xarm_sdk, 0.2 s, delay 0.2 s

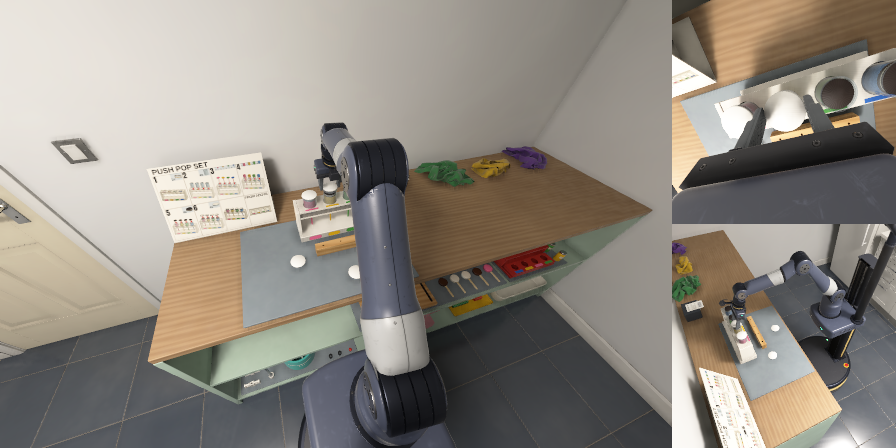R 702 -49 228, 27 1 -96, 1 -100 0, 55. Base. Head -17 46. Camera 20 130 743, 67 -20 -72, -28 -96 0
arm.set_servo_cartesian([701.8, -48.6, 227.6, -179.7, -15.6, 0.3])
arm.set_gripper_position(428)
base.move(0.0, 0.0, 0.0)
head.move(-16.6, 45.7)

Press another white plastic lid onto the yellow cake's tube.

arm.set_servo_cartesian([700.9, -47.7, 224.2, -179.8, -15.6, 0.2])
arm.set_gripper_position(345)
base.move(0.0, -0.1, 0.0)
